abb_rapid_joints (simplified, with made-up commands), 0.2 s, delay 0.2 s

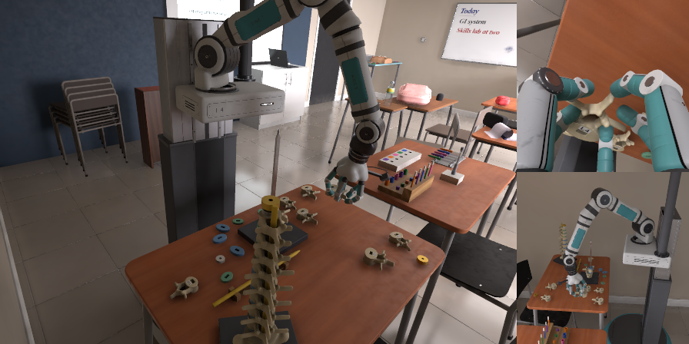R joints -32 51 105 10 35 130, 437 264 67, -21 0 -98, -30 -95 7, 40, tips 0 -29 144, 26 -9 143, 14 20 143, -14 27 145, -29 -14 145. Torso joints 764. Base. Camera 978 -493 574, -72 54 -44, 58 81 5
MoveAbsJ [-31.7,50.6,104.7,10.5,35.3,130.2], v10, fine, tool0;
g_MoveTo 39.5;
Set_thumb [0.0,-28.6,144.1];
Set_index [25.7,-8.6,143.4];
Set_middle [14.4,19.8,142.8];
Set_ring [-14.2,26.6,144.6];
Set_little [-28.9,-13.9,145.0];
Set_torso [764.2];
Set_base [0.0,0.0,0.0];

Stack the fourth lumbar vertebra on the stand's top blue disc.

MoveAbsJ [-30.1,47.7,106.8,10.4,36.4,128.2], v60, fine, tool0;
g_MoveTo 24.6;
Set_index [23.3,-7.6,142.3];
Set_middle [14.6,20.1,142.6];
Set_ring [-13.6,18.7,142.4];
Set_little [-23.4,-7.7,142.6];
Set_base [-0.1,0.1,0.0];
